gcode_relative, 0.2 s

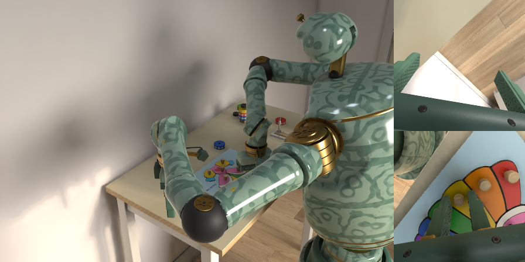R 323 62 33, -2 5 -100, 70 72 2, 25. L 442 343 126, 0 1 -100, -47 88 1, 110. Base. Camera -79 1041 826, 46 -74 -49, -85 -52 -3

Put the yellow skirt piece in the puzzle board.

T1 G91 G1 X0.4 Y-1.4 Z15.2
